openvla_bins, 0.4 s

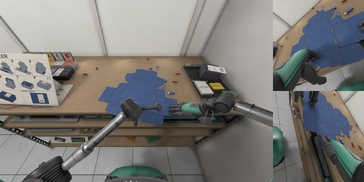R 269 161 536, 14 78 60, -65 -39 66, 30, tips 56 104 75, 27 144 97, 3 154 101, -18 145 97, -40 123 85. L -9 144 539, 2 77 64, 11 63 -77, 73, tips 15 -4 125, 21 -90 125, 3 -94 125, -12 -90 122, -28 -91 108. Base. Head 0 42. Camera 1335, 0 -68 -73

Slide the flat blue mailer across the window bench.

139 124 131 128 112 109 38 128 128 128 128 128 128 128 128 128 128 128 128 128 128 128 138 144 113 129 112 111 185 128 128 128 128 128 128 128 130 128 128 128 128 128 128 128 128 128 128 128 128
